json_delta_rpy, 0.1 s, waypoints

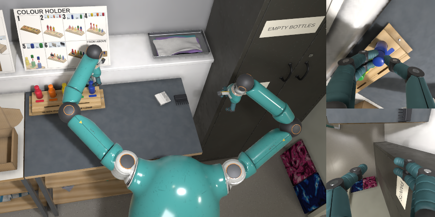R 450 -220 222, 25 6 -97, 94 22 26, 53, tips 0 -36 145, 12 34 147, -12 34 147. L 574 438 114, 1 11 -99, -59 -80 -9, 10, tips 0 13 144, 12 -12 145, -12 -15 146. Base. Camera -494 200 1526, 56 -8 -83, 3 -99 11

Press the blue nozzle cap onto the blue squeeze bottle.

{"right": {"position": {"x": 1.5, "y": 1.3, "z": -0.3}, "rotation": {"roll": 0.0, "pitch": 0.1, "yaw": 0.0}, "thumb": {"thumb_x": 0.0, "thumb_y": 0.5, "thumb_z": 0.1}, "index": {"index_x": 0.0, "index_y": -0.5, "index_z": 0.1}, "middle": {"middle_x": 0.0, "middle_y": -0.5, "middle_z": 0.1}}, "left": {"position": {"x": 0.7, "y": 0.8, "z": -13.5}, "rotation": {"roll": -0.1, "pitch": 0.7, "yaw": -0.7}, "grip": 0.00, "thumb": {"thumb_x": 0.0, "thumb_y": -26.0, "thumb_z": -15.0}, "index": {"index_x": 0.0, "index_y": 19.5, "index_z": -8.8}, "middle": {"middle_x": 0.0, "middle_y": 24.9, "middle_z": -11.8}}, "base": {"forward": 0.2, "left": -0.3, "turn_left": 0.0}}
